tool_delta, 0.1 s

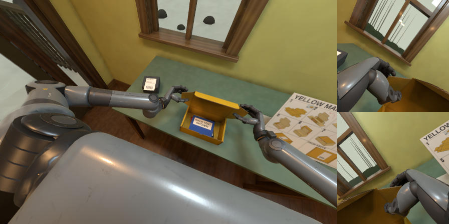R 367 500 293, -64 31 71, 73 -7 68, 44, tips 17 16 123, 26 77 125, 6 77 124, -15 77 121. L 97 499 397, 95 30 7, 5 6 -100, 44, tips 17 -16 123, 26 -77 125, 6 -77 125, -15 -77 121. Base. Head 21 60. Camera 685, 0 87 50, 100 0 0

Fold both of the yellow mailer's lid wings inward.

R501500500500500500490t500505500i499495500m500495500r500495500 L501500500500500500490t500495500i499506500m500505500r500505500 B500500500
